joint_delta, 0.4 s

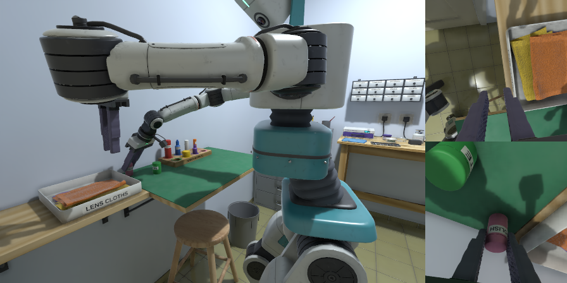R joints 83 10 -106 61 58 -53 67, 697 -66 41, 57 1 -82, -1 100 0, 33. L joints 86 38 -71 92 85 -103 -57, 514 193 202, 7 -2 -100, 94 -32 7, 25. Torso joints 327. Base. Camera 71 628 336, 31 -93 -21, -95 -31 -1

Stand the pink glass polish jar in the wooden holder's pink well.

R509505505511505490497496
